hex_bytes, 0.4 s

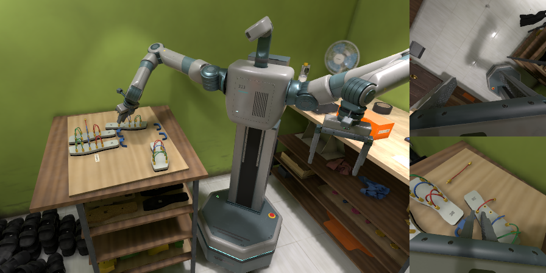R -471 750 1428, -46 82 35, 59 -2 80, 18. L 451 514 720, 0 100 0, -91 0 42, 128. Base. Camera 833, 2 51 86, 100 -4 0

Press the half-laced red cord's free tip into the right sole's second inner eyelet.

85F83577780F78249CDB4800800800800800800000800800800
